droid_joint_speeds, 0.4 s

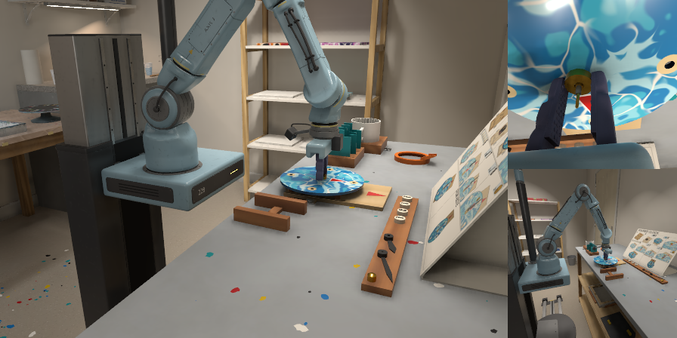R joints -9 33 -9 120 2 32 -17, 493 20 46, 1 0 -100, -3 100 0, 24. Torso joints 524. Base. Camera 766 -926 364, -42 86 -30, 90 43 -1

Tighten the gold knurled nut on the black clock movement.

[-0.36, 0.09, -0.51, -0.08, 0.51, 0.16, 1.26, 1.00, 0.000, 0.000, 0.000, 0.000]
